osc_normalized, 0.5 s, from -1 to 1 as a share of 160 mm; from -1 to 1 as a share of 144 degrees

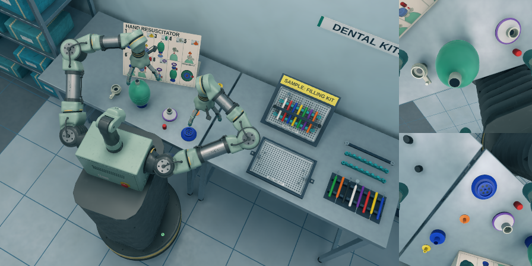R 353 -283 233, 0 0 -100, 0 100 0, 142, tips 0 -82 147, 71 41 147, -71 41 147. L 448 61 268, 0 0 -100, 0 -100 0, 142, tips 0 82 147, 71 -41 147, -71 -41 147. Base. Camera -482 -488 1673, 45 12 -89, 32 -95 4

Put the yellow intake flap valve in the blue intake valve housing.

[0.000, -0.003, -0.002, 0.000, 0.000, 0.000, -0.68, 0.000, 0.092, -0.001, -0.086, -0.049, -0.001, 0.086, -0.049, -0.001, -0.012, 0.141, 0.051, 0.001, 0.001, 0.024, -0.69, 0.000, -0.081, 0.001, -0.083, 0.047, 0.009, 0.083, 0.048, 0.009, 0.000, 0.000, 0.000]
